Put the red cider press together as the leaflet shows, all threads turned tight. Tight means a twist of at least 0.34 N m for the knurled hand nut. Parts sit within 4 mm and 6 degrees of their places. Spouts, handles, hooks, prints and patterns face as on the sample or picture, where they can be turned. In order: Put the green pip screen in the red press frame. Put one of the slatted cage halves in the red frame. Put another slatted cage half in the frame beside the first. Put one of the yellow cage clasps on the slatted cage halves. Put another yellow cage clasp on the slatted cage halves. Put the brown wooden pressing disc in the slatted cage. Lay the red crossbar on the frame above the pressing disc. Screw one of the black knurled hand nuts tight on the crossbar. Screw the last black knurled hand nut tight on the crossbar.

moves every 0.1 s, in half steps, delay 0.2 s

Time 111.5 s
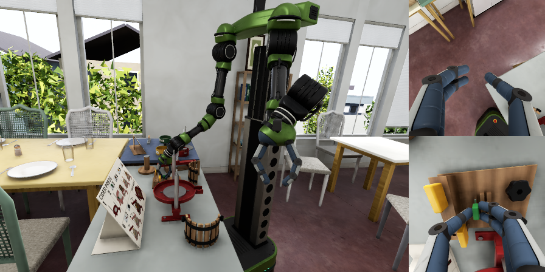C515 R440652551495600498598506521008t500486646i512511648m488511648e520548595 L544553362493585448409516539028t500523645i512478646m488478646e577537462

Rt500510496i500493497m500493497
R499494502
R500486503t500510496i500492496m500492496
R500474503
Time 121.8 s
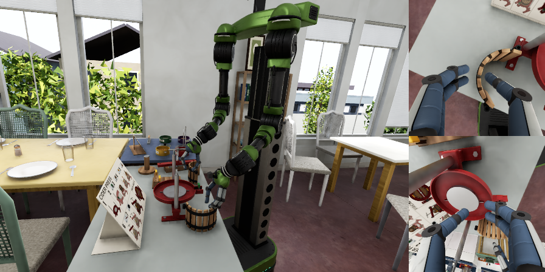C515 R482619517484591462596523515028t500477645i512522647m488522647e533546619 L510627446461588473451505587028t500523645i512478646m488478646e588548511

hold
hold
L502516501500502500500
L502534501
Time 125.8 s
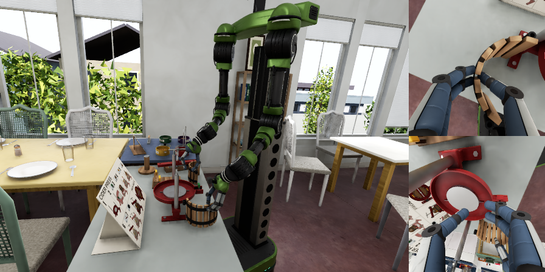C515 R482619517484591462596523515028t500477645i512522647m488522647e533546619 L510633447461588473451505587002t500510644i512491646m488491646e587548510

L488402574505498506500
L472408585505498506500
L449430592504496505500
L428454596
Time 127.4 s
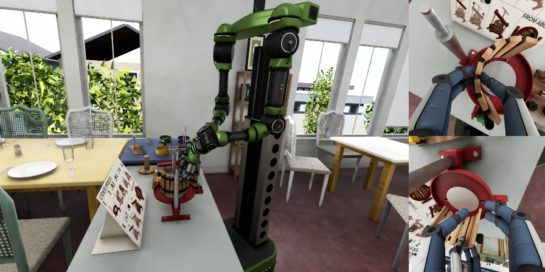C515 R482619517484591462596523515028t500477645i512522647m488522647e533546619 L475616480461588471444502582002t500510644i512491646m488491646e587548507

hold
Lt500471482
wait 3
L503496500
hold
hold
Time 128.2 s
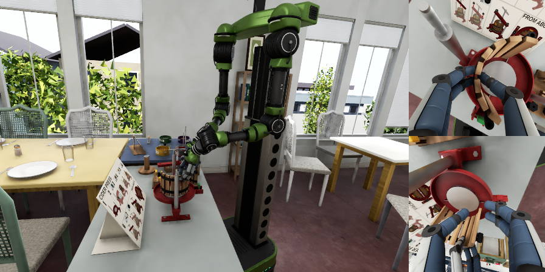C515 R482619517484591462596523515028t500477645i512522647m488522647e533546619 L475616480461588471444502583002t500510644i512491646m488491646e587548507

hold
L503504502
L502512504
L502520507
L501522508500500500500i500526485
L501520508
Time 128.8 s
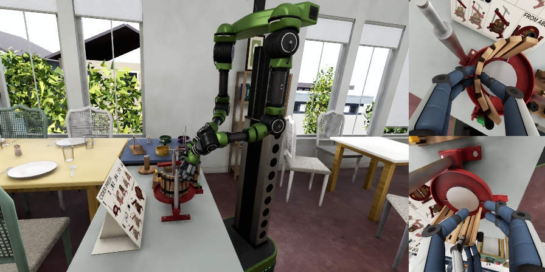C515 R482619517484591462596523515028t500477645i512522647m488522647e533546619 L475617480461588471443502582002t500510644i512491646m488491646e587548507

L501518508
L501514506
L501510506
L502506504
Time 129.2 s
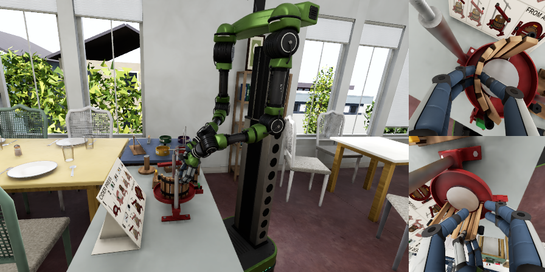C515 R482619517484591462596523515028t500477645i512522647m488522647e533546619 L475621481462588471444502582002t500510644i512491646m488491646e586548506

hold
hold
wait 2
R500500520503498500500 L503500500t500477488i500520490m500519491
R500502543506498499500 Lt500492496i500507497m500507497
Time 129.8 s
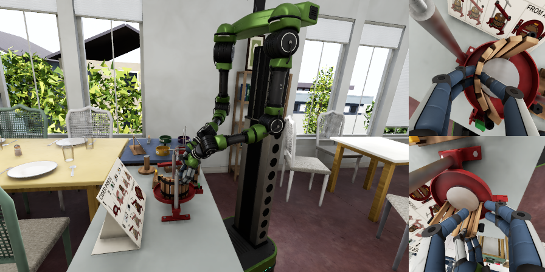C515 R482619517484591462596523515028t500477645i512522647m488522647e533546619 L475622482461588471444502582002t500510644i512491646m488491646e586548506

R498506577512496497500 Lt500501500i500499500m500499500
R497508602519494495500 Lt500502500i500498500m500498500
R495510620526490490500 L502500501t500502500i500497500m500497500
R492510628531490483500 L502496501t500503500i500496500m500496500
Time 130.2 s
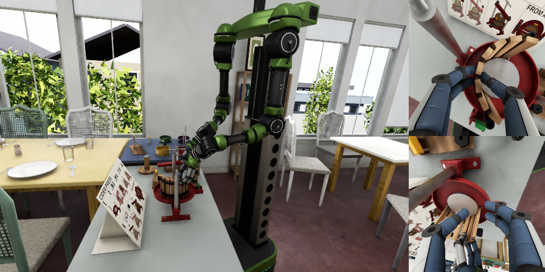C515 R482620527487593467596520518028t500477645i512522647m488522647e537544625 L475622482461588471444502583006t500512645i512489647m488489646e586548506

R489510631537488475500 L500486500t500511500i500489500m500490500
R489510628543488468500 L502474501
R489514618545488462500 L503456500t500507500
R491518599542488462500 L505440496500502500500i500497500
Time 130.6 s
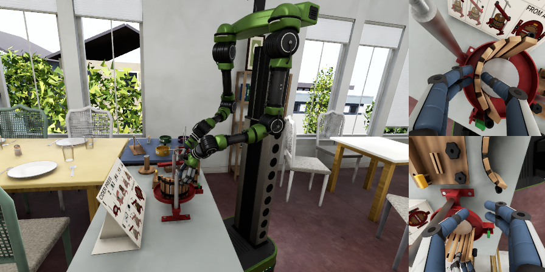C515 R480622545497598482596508525028t500477645i512522647m488522647e544542628 L475621482461588471444502582018t500518645i512483646m488483646e586548506

R495522572532490469500 L516434482500508500500
R497522546522492479500 L533440465498516499500
R499516524 L555458442498526499500
L573476420497534498500
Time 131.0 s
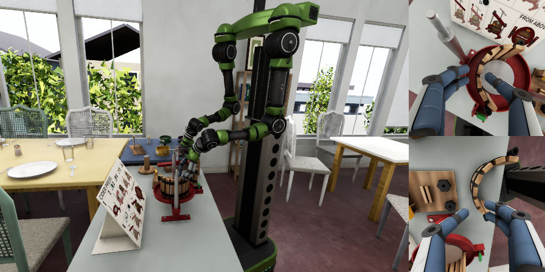C515 R479625561517599503594483530028t500477645i512522647m488522647e549543620 L476613480461588472445502584027t500523645i512478647m488479646e588548507

L584488405496540499500
L586494402494542501500
L575498414496538502500
L558498431497530500500
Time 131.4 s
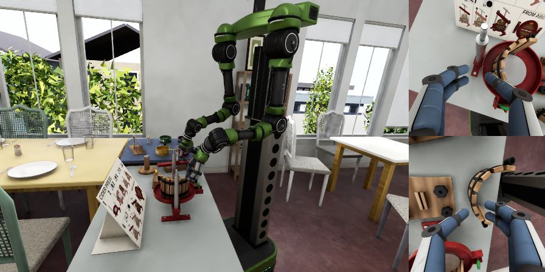C515 R479627563520598506593479530028t500477645i512522647m488522647e548544618 L487609468457587478462504592027t500523645i512478647m488479646e590548510

L538500458
L519500479498510499500
hold
hold
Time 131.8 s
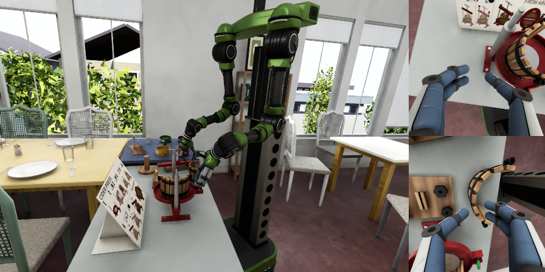C515 R479627563520598507593479530028t500477645i512522647m488522647e548544618 L496609458453587484477505597027t500523645i512478647m488479646e588548509

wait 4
L500500500
R503500500
hold
hold
hold
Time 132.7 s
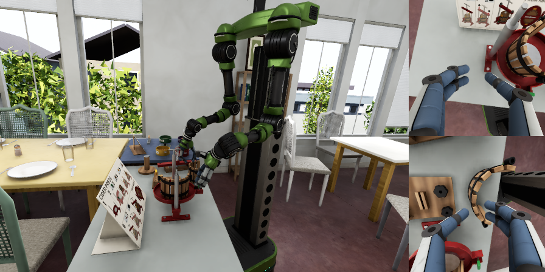C515 R479627563520598506593479530028t500477645i512522647m488522647e548544618 L496609457453587484478505597027t500523645i512478647m488479646e587548509

R502516501498502499500
R502532501
R502550501
R502558501
R502556501
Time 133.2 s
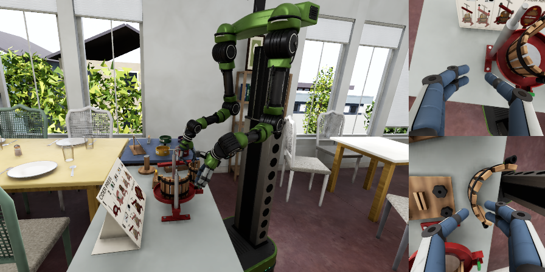C515 R479629563520598506593479530028t500477645i512522647m488522647e548544618 L496609457453587484478505597027t500523645i512478647m488479646e587548509

R502544501
R502526501
hold
hold
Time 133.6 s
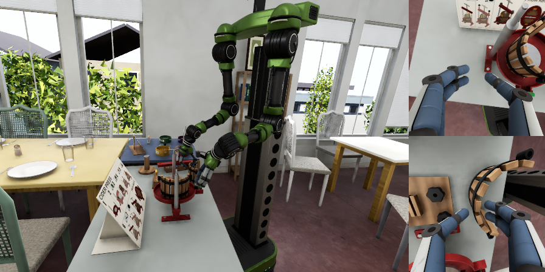C515 R479638563520598506593479530028t500477645i512522647m488522647e545545615 L496609457453587484478505597027t500523645i512478647m488479646e587548509

hold
R502500501
hold
Rt500504500i500495500m500495500
Rt500505500i500494500m500494500
hold
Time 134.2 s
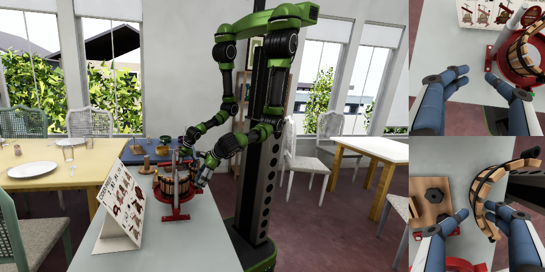C515 R479639563520598506593479530028t500477645i512522647m488522647e545545615 L496609457453587484478505597027t500523645i512478647m488479646e587548509

Rt500505500i500494500m500494500
Rt500505500i500494500m500494500
Rt500505500i500494500m500494500
Rt500505500i500494499m500494499
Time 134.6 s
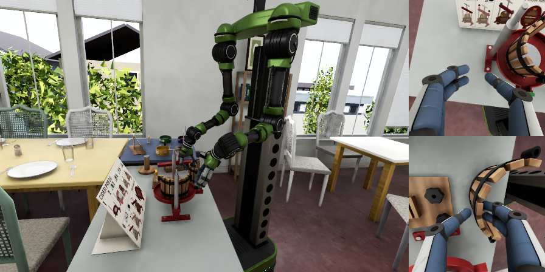C515 R479639563520598506593479530015t500483645i512515647m488515647e545545615 L496609457453587484478505597027t500523645i512478647m488479646e587548509

Rt500501500i500498499m500498499
Rt500513494i500489495m500490495
Rt500524486i500480490m500480490
R502498501t500532480i500474486m500474486
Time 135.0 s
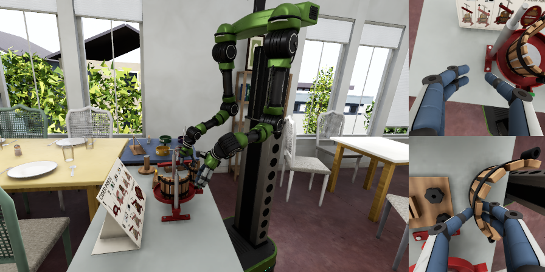C515 R479639563520598506593479530010t500485646i512512647m488512647e545545615 L496609457453587484478505597027t500523645i512478647m488479646e587548509

R502490501t500530481i500474486
R502480501t500529482
R502470501t500528483
R500464500i500473486
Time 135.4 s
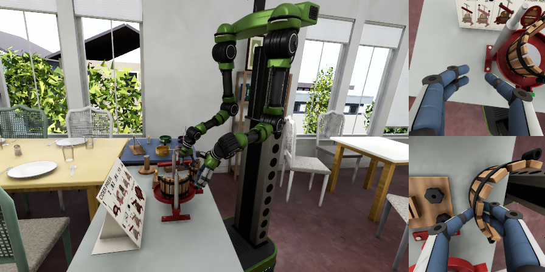C515 R480639563520598506593479530006t500488644i512512646m488511646e545545616 L496609457453587484478505597027t500523645i512478647m488479646e587548509

R500472500
R500480500
hold
hold
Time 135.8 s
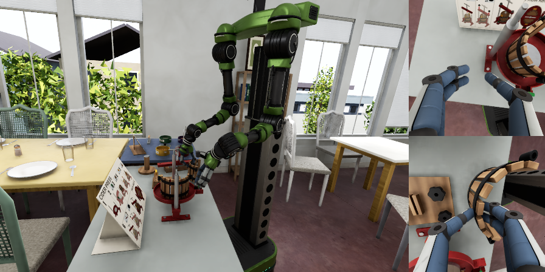C515 R479635563520598506593479530006t500488644i512512647m488511646e546545616 L496609457453587484478505597027t500523645i512478647m488479646e587548509

hold
hold
R501484486502510501500
R502468468502520501500
R499444443504534505500
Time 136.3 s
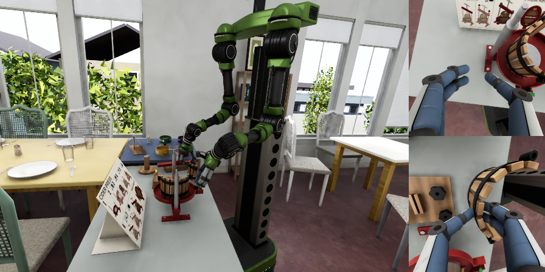C515 R479634563520598505593479530006t500488644i512512647m488511646e547545617 L496609457453587484478505597027t500523645i512478647m488479646e587548509

R499424423504544505500
R498412408504552508500
R497406399502556507500
R495406395502558507500
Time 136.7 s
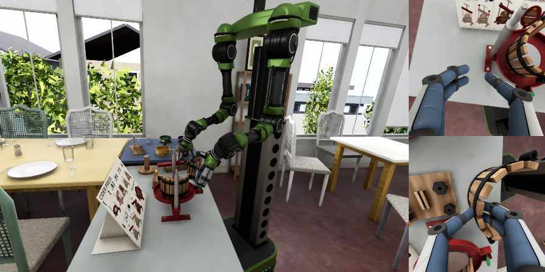C515 R479627556519598504597481515006t500488644i512512647m488511646e542545617 L496609457453587484478506597027t500523645i512478647m488479646e587548509

R494406394502560507500
R489412390502560507500
R482420390501560506500t500527484i500472485
R465438392500558500500
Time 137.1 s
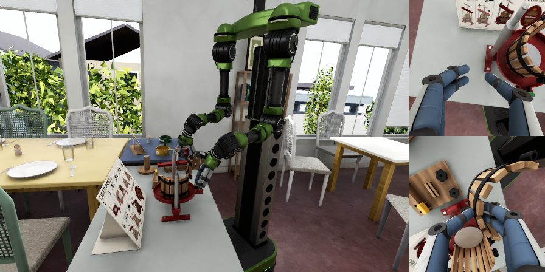C515 R478611537515599499597485480006t500488644i512512647m488511646e530548606 L496609457453587484478506597027t500523645i512478647m488479646e587548509

R446458400500558497500
R426486420498558493500 L502498501
R413510443495558491500
R412536467490556487500
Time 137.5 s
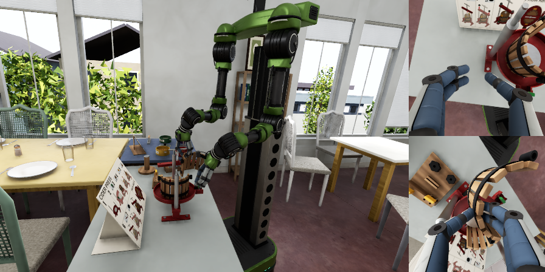C515 R473602522513599496588487454006t500488644i512512647m488511646e523548592 L496609457453587484478505597027t500523645i512478647m488479646e587548509

R419552483487554487500
R439560493486544489500
R458558498489534491500
R477546500
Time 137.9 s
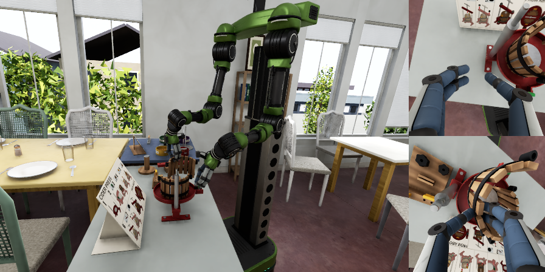C515 R459608513517598486565478428006t500488644i512512647m488511646e511544578 L496609457453587484478505597027t500523645i512478647m488479646e587548509

R490532500496510499500
hold
hold
hold
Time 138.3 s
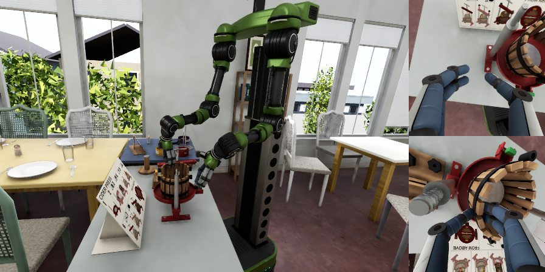C515 R454615513518596480556474422006t500488644i512512647m488511646e508543577 L496609457453587484478505597027t500523645i512478647m488479646e587548509

hold
R502504501498500499500
R503512500
R502518497497502498500
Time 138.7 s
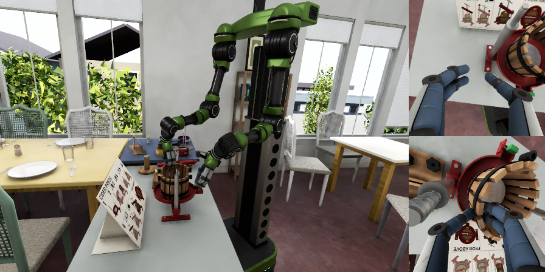C515 R454616513517596480556474421006t500488644i512512647m488511646e508543577 L496609457453587484478505597027t500523645i512478647m488479646e587548509

R502522494
R503520492t500527485i500472484m500474486
R502518494
R502514497
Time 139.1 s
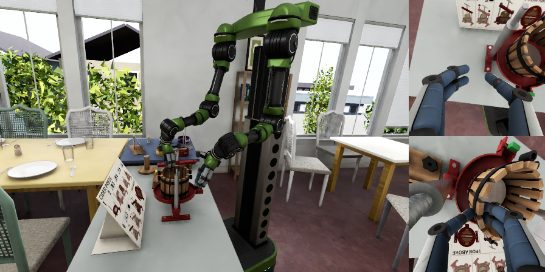C515 R455620512518596478555472421006t500488644i512512647m488511646e507543576 L496609457453587484478505597027t500523645i512478647m488479646e587548509

R503512500
hold
hold
hold
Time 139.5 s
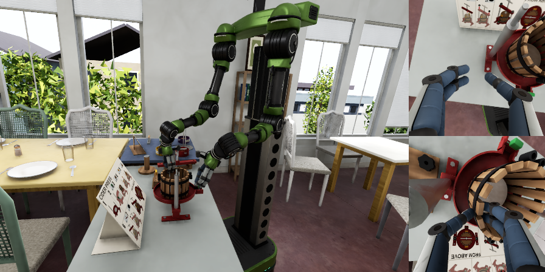C515 R455622511518596478555472421006t500488644i512512647m488511646e507542575 L496609457453587484478505597027t500523645i512478647m488479646e587548509

hold
R502500501t500514493i500485493m500486494
Rt500499500i500499500m500499500
Rt500498500i500501500m500501500
Rt500498500i500503500m500503500
Rt500497500i500503500m500503500
Rt500492500i500509499m500509499
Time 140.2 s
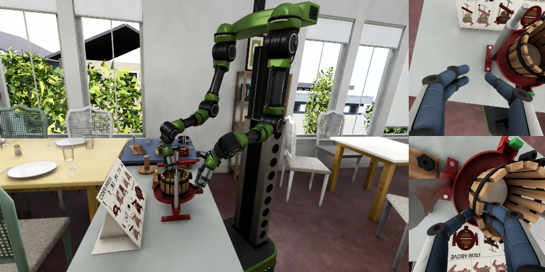C515 R455622511518596478555472421009t500486644i512513647m488513647e507542575 L496609457453587484478505597027t500523645i512478647m488479646e587548509

Rt500491501m500508500
Rt500494501i500506500
hold
hold
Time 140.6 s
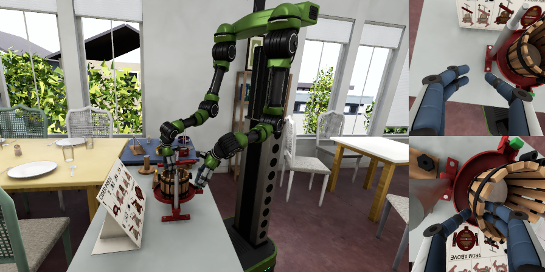C515 R455623511518596478555472421022t500480644i512520646m488519646e507542575 L496609457453587484478505597027t500523645i512478647m488479646e587548509

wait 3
R500496503
R500486503
R502470501
R499454504500498503500
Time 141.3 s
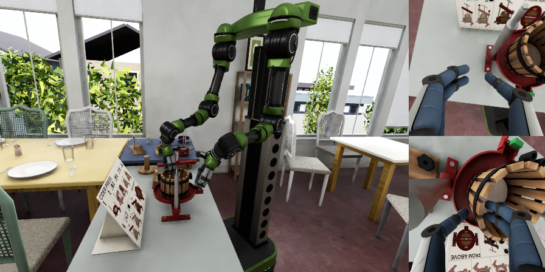C515 R455622511518596478555472421028t500477645i512522647m488522646e507542575 L496609457453587484478505597027t500523645i512478647m488479646e587548509

R495436506498494506500
R479440517498484516500
R460458532496468528500
R440492547498448539500
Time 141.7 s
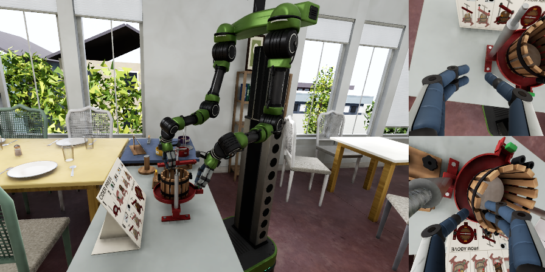C515 R454615511516596478557473422028t500477645i512522647m488522646e508543576 L496609457453587484478505597027t500523645i512478647m488479646e587548509

R425522558499432547500
R425548564504420546500
R436562569511410541500
R455570574516406528500
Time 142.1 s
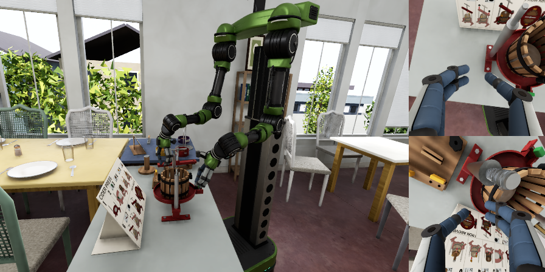C515 R444614518503598479580486442028t500477645i512522647m488522647e513545583 L496609457453587484478505597027t500523645i512478647m488479646e587548509

R471574579522404514500
R483574578526408500500
R489572570526416490500
R491564557524432486500
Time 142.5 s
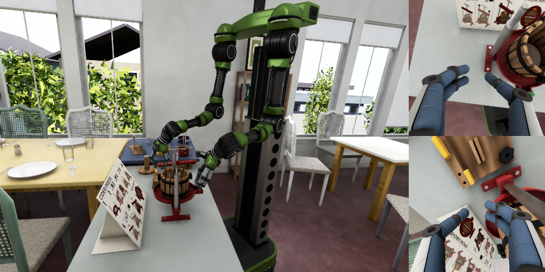C515 R437625530498599488599501489028t500477645i512522647m488522647e517547591 L496609457453587484478505597027t500523645i512478647m488479646e587548509

R495552539517452488500
R499538524509472492500
hold
hold
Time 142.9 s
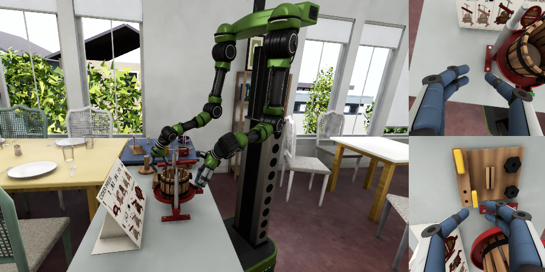C515 R436635539507600501597493524028t500477645i512522647m488522647e514547590 L496609457453587484478505597027t500523645i512478647m488479646e587548509

hold
R502500501
hold
hold
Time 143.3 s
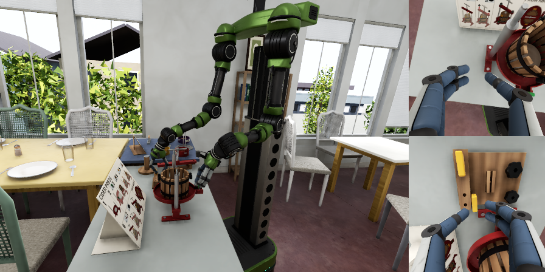C515 R436637540508600502596492528028t500477645i512522647m488522647e513546590 L496609457453587484478505597027t500523645i512478647m488479646e587548509

R500510500501504498500t500501500i500497499m500498500
R499524502501506498500t500508498i500492498m500493498
R499538502501508498500t500502499i500497499m500497499
R500544500t500510497i500492498m500492498
R500540500500504500500t500497502i500502501m500502501
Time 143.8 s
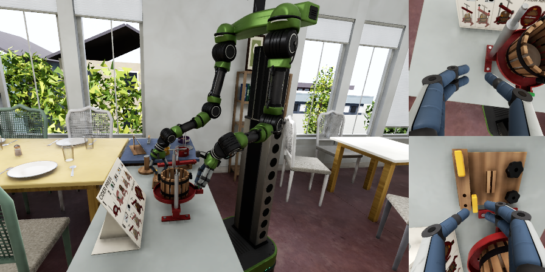C515 R435639540509600502596491526024t500479645i512520646m488520646e511546589 L496609457453587484478505597027t500523645i512478647m488479646e587548509

R502532501t500497502i500503501
hold
R502508501
hold
